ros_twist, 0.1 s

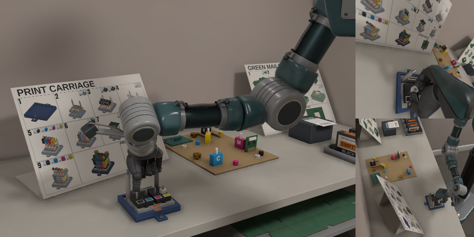R 478 20 61, 0 -1 -100, 44 -90 1, 5, tips 18 32 106, 18 60 108, 6 43 68, -10 41 61, -21 40 55. Base. Camera 53 692 445, 42 -87 -26, -90 -44 1

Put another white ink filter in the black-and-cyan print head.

twist: {linear: {x: 0.004, y: -0.002, z: -0.021}, angular: {x: 0.00, y: 0.00, z: 0.00}}
gripper: {position: 0.002}
thumb: {thumb_x: 0.000, thumb_y: 0.000, thumb_z: 0.000}
index: {index_x: 0.000, index_y: 0.000, index_z: 0.000}
middle: {middle_x: 0.000, middle_y: 0.000, middle_z: 0.000}
ring: {ring_x: 0.000, ring_y: 0.000, ring_z: 0.000}
little: {little_x: 0.000, little_y: 0.000, little_z: 0.000}
cmd_vel: {linear: {x: 0.000, y: 0.000}, angular: {z: 0.00}}
